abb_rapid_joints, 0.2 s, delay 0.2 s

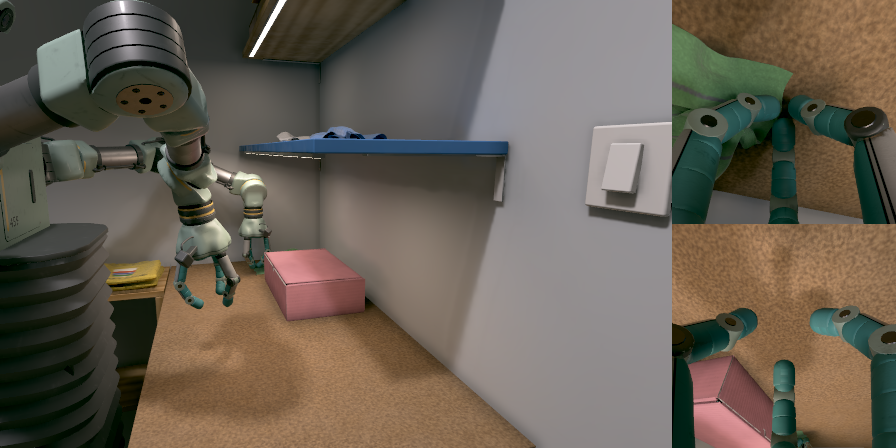R joints 115 29 -122 126 -110 65 126, 423 -94 119, 15 13 -98, -64 76 0, 44, tips 0 -30 147, 26 15 147, -26 15 147. L joints 98 49 -123 69 -97 79 -138, 560 440 30, 0 0 -100, -64 -76 0, 8, tips 0 12 147, 10 -6 147, -10 -6 147. Torso joints 307. Base. Camera 406 -870 385, 30 94 -17, 95 -31 1
T_ROB_R: MoveAbsJ [114.9,29.4,-121.5,125.7,-110.0,65.2,125.8], vmax, fine, tool0;
T_ROB_R: g_MoveTo 44.0;
T_ROB_R: Set_thumb [0.0,-30.1,146.6];
T_ROB_R: Set_index [25.6,15.0,146.8];
T_ROB_R: Set_middle [-26.1,15.3,146.9];
T_ROB_L: MoveAbsJ [98.0,49.2,-123.2,68.8,-97.1,78.9,-137.5], vmax, fine, tool0;
T_ROB_L: g_MoveTo 8.3;
T_ROB_L: Set_thumb [0.0,12.5,146.7];
T_ROB_L: Set_index [10.4,-6.0,146.9];
T_ROB_L: Set_middle [-10.2,-6.2,146.8];
Set_torso [306.7];
Set_base [0.0,0.0,0.0];

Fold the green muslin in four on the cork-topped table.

T_ROB_R: Set_index [25.4,15.0,146.9];
T_ROB_R: Set_middle [-26.0,15.4,146.9];
T_ROB_L: MoveAbsJ [97.4,47.5,-122.7,65.0,-95.9,79.9,-141.7], vmax, fine, tool0;
T_ROB_L: g_MoveTo 19.0;
T_ROB_L: Set_thumb [0.0,19.2,146.8];
T_ROB_L: Set_index [16.6,-9.8,146.9];
T_ROB_L: Set_middle [-16.6,-9.9,146.8];
Set_base [0.0,0.1,0.0];
